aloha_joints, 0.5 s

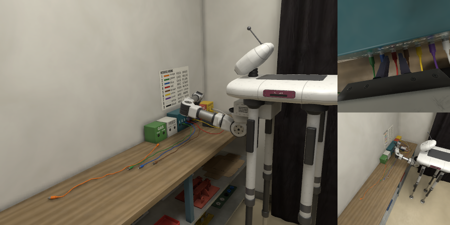R joints -13 104 90 89 101 84 -78, 804 -296 82, 43 0 -90, 1 -100 0, 26. Torso joints 558. Base. Camera -293 1315 668, 61 -75 -26, -78 -62 -7
[-0.226, 1.814, 1.573, 1.555, 1.759, 1.474, -1.364, 0.24, 0.558, 0.000, 0.000, 0.000]

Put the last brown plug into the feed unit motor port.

[-0.455, 1.890, 1.492, 1.781, 1.678, 1.580, -1.567, 0.24, 0.558, 0.000, 0.000, 0.000]
